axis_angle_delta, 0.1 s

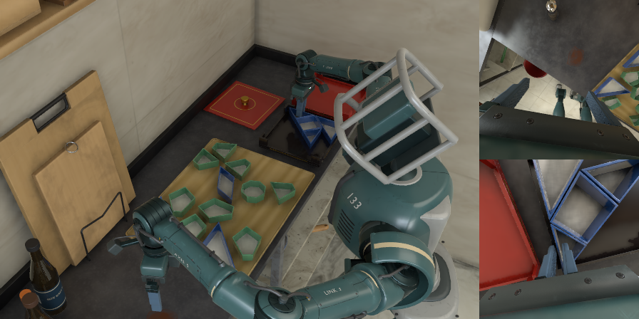R 247 -719 33, 4 8 -100, 38 92 9, 13. L 523 246 271, 0 0 -100, 0 -100 0, 110. Base. Camera 268 979 1301, 9 -74 -66, -99 -12 0

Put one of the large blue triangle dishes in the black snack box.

right position: 0.2 0.3 2.0; rotation: 0.00 0.00 1.00 0.5
left position: 0.0 0.0 0.0
